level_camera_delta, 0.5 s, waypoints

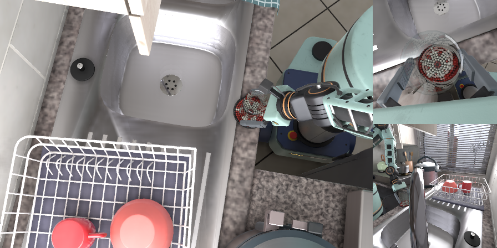R 166 947 275, -55 81 20, 34 0 94, 80. Camera 988, 0 97 24, 100 0 0

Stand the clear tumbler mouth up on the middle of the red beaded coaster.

R521421492497500492500
